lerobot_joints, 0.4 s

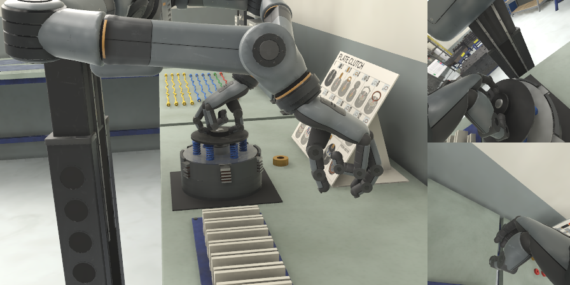R joints -44 78 33 110 74 -48 15, 429 -592 201, -1 1 -100, 98 -18 -1, 29, tips 17 24 124, 26 70 125, 6 70 125, -13 40 67. L joints 83 23 -97 97 -57 65 83, 249 -94 135, 0 0 -100, 99 15 0, 24, tips 17 -19 108, 27 -76 109, 6 -45 63, -14 -42 56. Torso joints 730. Base. Camera 273 -1323 493, -3 96 -29, 100 2 -4
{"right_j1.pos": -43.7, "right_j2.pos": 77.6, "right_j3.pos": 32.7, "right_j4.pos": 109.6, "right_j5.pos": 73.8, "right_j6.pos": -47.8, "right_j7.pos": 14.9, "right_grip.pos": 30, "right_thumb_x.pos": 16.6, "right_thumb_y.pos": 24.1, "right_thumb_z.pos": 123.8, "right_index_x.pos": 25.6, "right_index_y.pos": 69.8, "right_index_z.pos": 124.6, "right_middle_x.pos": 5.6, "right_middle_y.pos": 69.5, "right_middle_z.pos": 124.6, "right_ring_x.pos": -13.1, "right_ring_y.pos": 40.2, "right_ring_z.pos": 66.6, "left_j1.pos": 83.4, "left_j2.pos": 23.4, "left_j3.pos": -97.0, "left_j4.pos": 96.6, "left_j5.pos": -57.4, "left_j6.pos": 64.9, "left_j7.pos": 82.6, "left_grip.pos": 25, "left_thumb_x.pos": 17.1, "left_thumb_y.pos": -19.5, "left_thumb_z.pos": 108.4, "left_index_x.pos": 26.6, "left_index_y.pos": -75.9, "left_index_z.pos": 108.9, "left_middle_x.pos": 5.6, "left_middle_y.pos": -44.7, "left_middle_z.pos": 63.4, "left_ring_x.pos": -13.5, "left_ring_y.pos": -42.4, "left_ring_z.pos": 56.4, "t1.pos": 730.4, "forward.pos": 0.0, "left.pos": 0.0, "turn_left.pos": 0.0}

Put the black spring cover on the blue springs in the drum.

{"right_j1.pos": -43.7, "right_j2.pos": 77.6, "right_j3.pos": 32.7, "right_j4.pos": 109.7, "right_j5.pos": 73.8, "right_j6.pos": -47.7, "right_j7.pos": 14.9, "right_grip.pos": 30, "right_thumb_x.pos": 16.5, "right_thumb_y.pos": 24.2, "right_thumb_z.pos": 123.8, "right_index_x.pos": 25.7, "right_index_y.pos": 70.3, "right_index_z.pos": 124.5, "right_middle_x.pos": 5.6, "right_middle_y.pos": 68.8, "right_middle_z.pos": 124.5, "right_ring_x.pos": -13.2, "right_ring_y.pos": 40.2, "right_ring_z.pos": 66.7, "left_j1.pos": 82.7, "left_j2.pos": 22.9, "left_j3.pos": -97.7, "left_j4.pos": 96.0, "left_j5.pos": -57.8, "left_j6.pos": 64.5, "left_j7.pos": 82.3, "left_grip.pos": 10, "left_thumb_x.pos": 21.4, "left_thumb_y.pos": -42.6, "left_thumb_z.pos": 100.2, "left_index_x.pos": 24.7, "left_index_y.pos": -55.4, "left_index_z.pos": 100.2, "left_middle_x.pos": 5.6, "left_middle_y.pos": -44.8, "left_middle_z.pos": 63.4, "left_ring_x.pos": -13.4, "left_ring_y.pos": -42.5, "left_ring_z.pos": 56.3, "t1.pos": 730.7, "forward.pos": 0.0, "left.pos": 0.0, "turn_left.pos": 0.0}
